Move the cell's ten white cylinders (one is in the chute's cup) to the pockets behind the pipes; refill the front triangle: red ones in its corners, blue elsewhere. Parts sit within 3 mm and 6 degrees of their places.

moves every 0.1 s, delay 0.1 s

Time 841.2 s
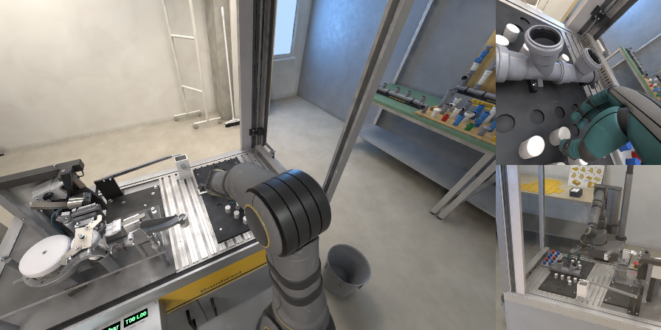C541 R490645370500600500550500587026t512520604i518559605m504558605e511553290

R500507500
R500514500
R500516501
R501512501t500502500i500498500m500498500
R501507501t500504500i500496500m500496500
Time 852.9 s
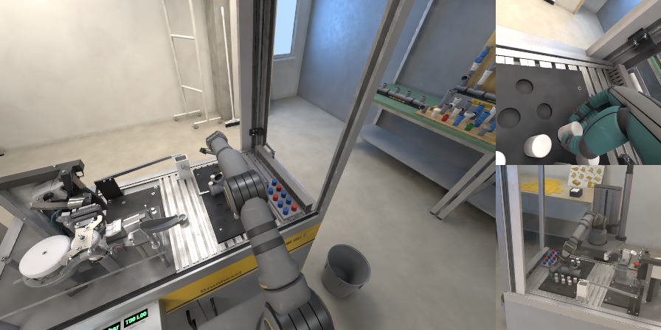C541 R480651417495599486549515586015t513526604i518553605m503553605e498586327

R499502497509500495500t499504499
R498501496512500493500t500502500i500499500
R498501497510500495500t500501500i500501500m500501500
R499500498506500497500t501499500i500501500
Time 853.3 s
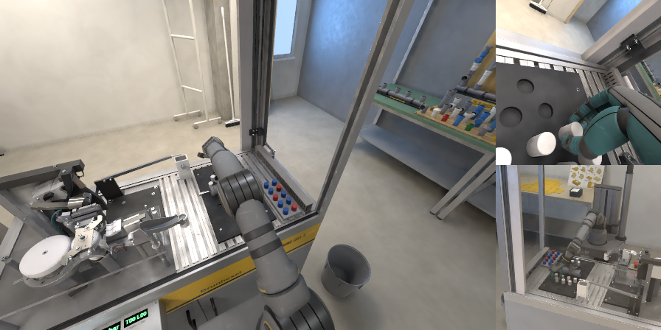C541 R479651416502600499549500587017t512525604i518554605m503553605e495582323

R501500499t501499500i500502500m500502500
Rt500498500i500503500m500503500
Rt500497500i500503500m500503500
Rm500503500
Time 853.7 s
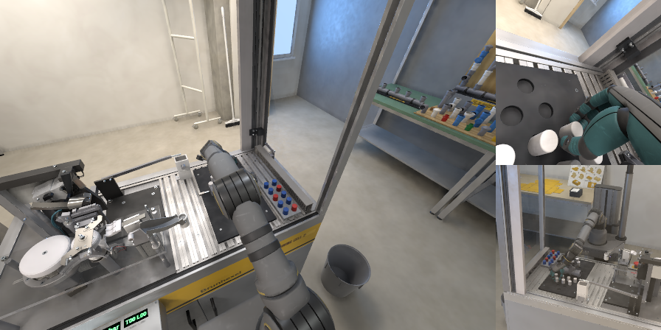C541 R479651416503600500549499587021t513523604i518556605m503556605e494581322

Rt500498500
R500495500t500498500i500501500m500502500
R500485500
R502471497
R504457491
